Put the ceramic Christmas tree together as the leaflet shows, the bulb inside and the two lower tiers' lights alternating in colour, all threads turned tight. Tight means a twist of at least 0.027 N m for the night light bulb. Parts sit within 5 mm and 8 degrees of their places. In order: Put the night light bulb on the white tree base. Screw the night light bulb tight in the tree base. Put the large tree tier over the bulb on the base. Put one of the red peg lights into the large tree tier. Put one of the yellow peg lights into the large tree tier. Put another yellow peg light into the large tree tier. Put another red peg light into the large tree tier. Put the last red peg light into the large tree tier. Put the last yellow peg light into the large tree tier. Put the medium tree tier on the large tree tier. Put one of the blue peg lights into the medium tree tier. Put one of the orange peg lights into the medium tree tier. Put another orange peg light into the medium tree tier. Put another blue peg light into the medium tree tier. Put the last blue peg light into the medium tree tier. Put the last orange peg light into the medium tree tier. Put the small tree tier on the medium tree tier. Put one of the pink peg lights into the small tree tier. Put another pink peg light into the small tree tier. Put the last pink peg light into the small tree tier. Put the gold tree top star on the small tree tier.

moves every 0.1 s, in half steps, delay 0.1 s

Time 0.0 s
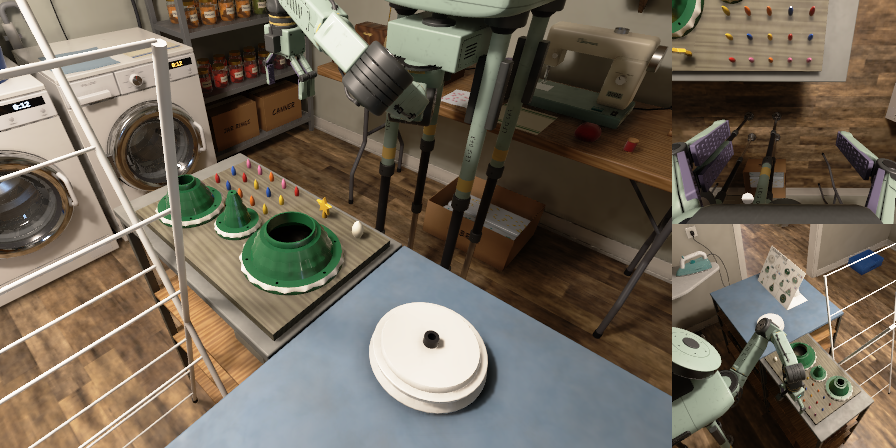C539 R474594497500600500427500569120e521562425

hold
R506488489500496500500
R515468470500490500500
R528466445500482500500
R541482423500472500460
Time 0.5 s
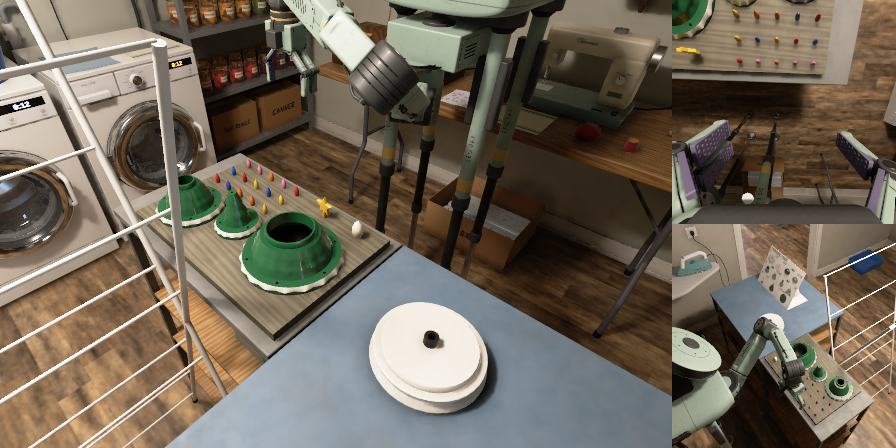C539 R476590493500600500424500565120e524562424

R547500412500464500460
R547510414500462500460
R541516423500462498460e599510484
R538520426498460498460e611494497
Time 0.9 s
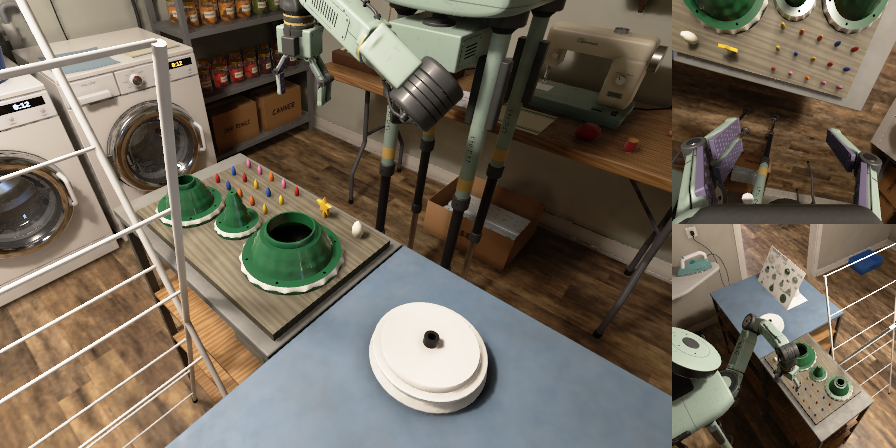C539 R485590475499600501411499545098e541566417

R537520432498460498460e600496503
R537522434498460500461
R532524435500462500500
R532524437500462500500e574514508
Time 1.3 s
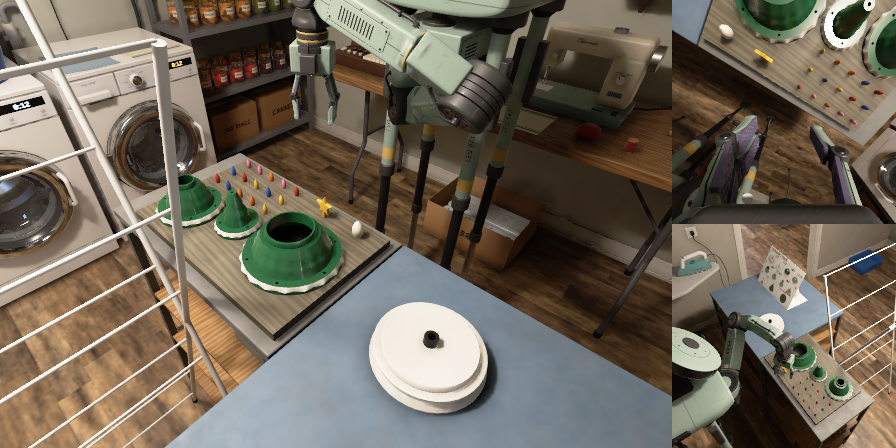C539 R493594461500600500402500518061e562567417

R534526438498462500500e585492522
R533526440498462500500e582488528
R533528440500460500500
R531532439500460500500
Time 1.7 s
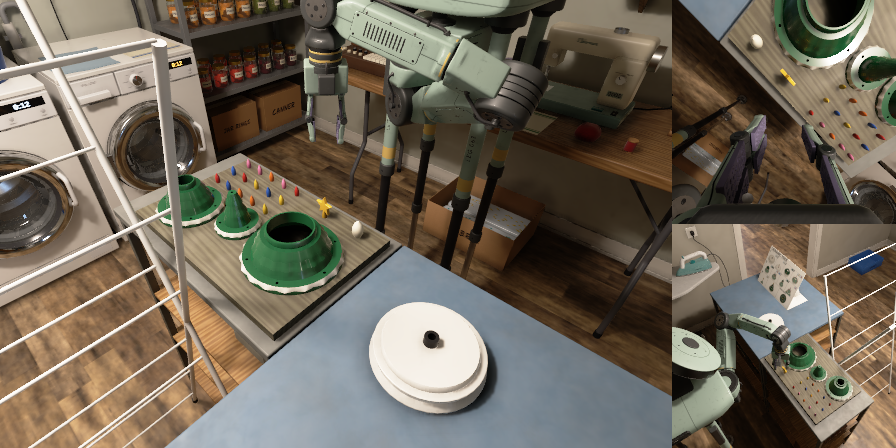C539 R499600448500600500400500490045e578568420

R532534437498462500500
R534536438498462500500
R537540432500460500500
R537544430500460500500
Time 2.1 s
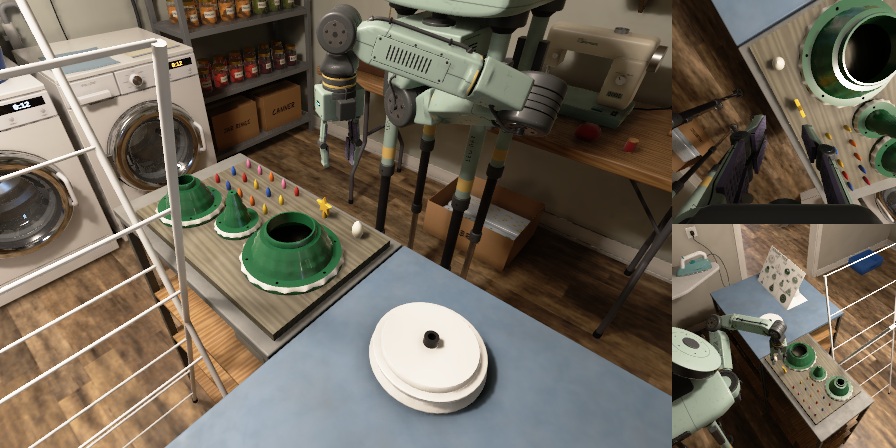C539 R506607435500600500407500463045e590572422

R535554430498464500500e551504529
R538566428498464500500e552494536
R534568438498472500500e540506525
R523562458500484500500e525522509
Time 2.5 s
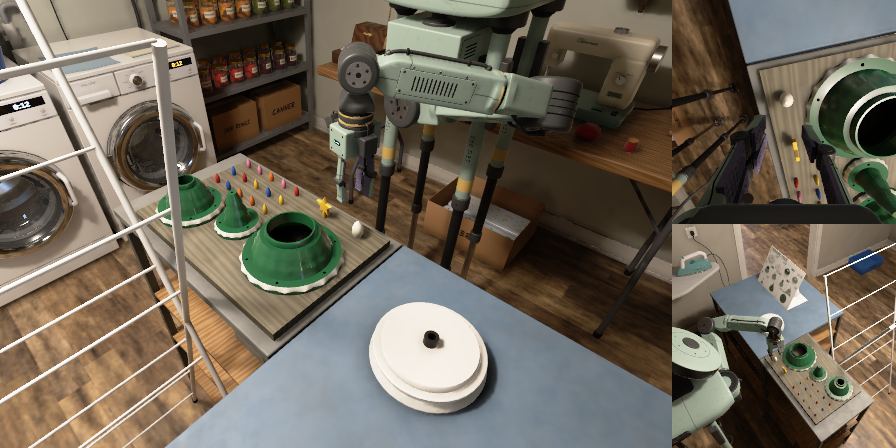C539 R513619420500600500420500440045e601575428

R511546478
R504522493498498500500
hold
hold
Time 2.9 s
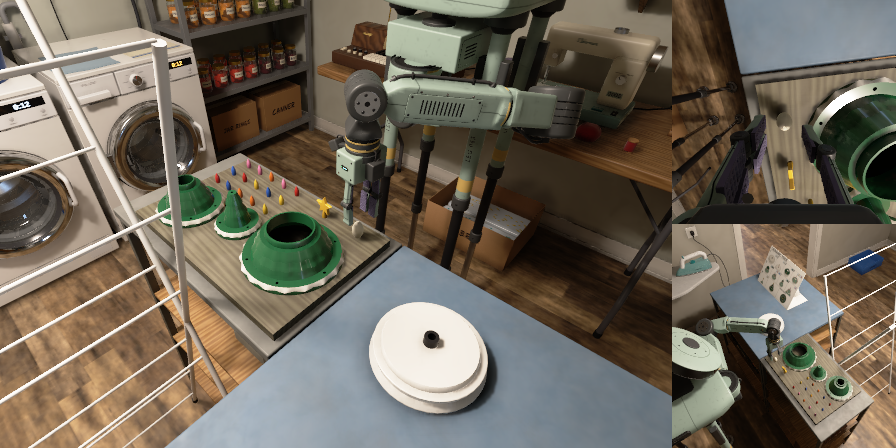C539 R516627416500600500423500436045e604578429

hold
R498522500
R498544502
R500550502
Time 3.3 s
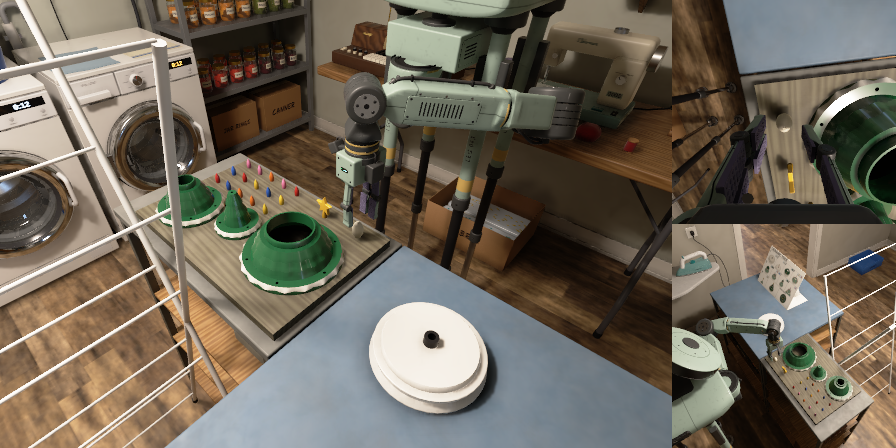C539 R515630416500600500423500436045e604579428

R500540500500500502473
R500524500
R500512500500500500500
hold
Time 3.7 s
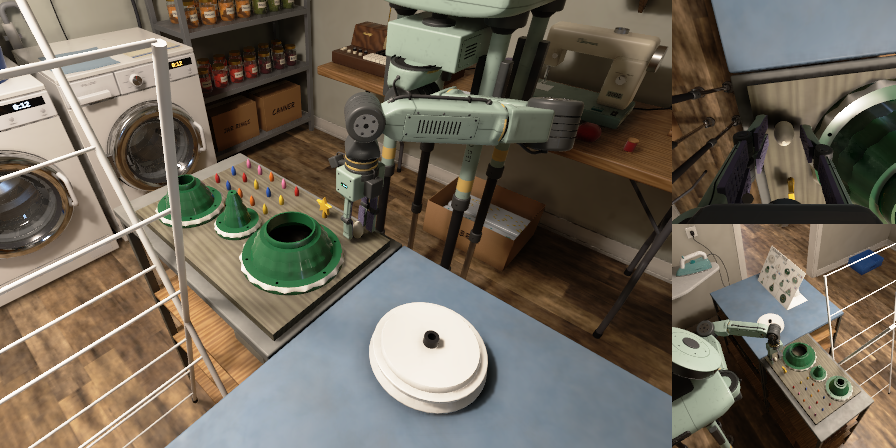C539 R515637416499600500423500436037e605583428

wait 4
R500500500500500500494
hold
hold
R500480500
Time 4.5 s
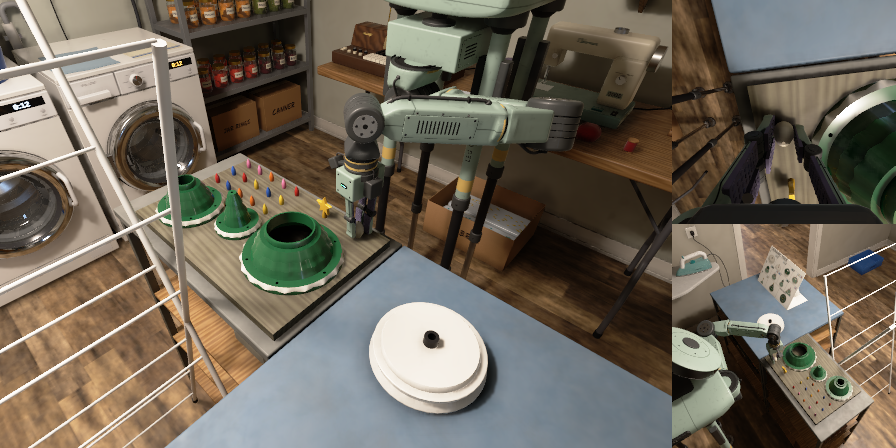C539 R515637416500600500423500436023e605583427

R501458496
R507448475500498500500
R517450450500494500500e502476509
R524454427500490500500
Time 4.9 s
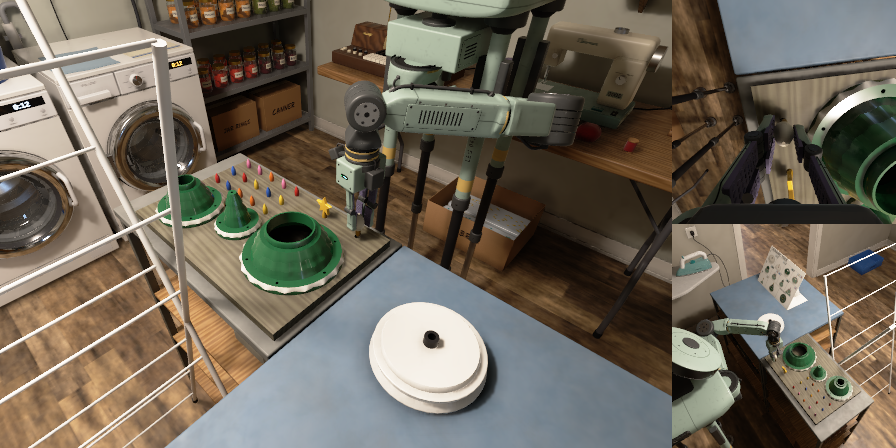C539 R516630415500600500423500436023e605581428

R529454412500486500500
R530462406500484500500
R531466402498484500500
R531472402498484500500e485486495
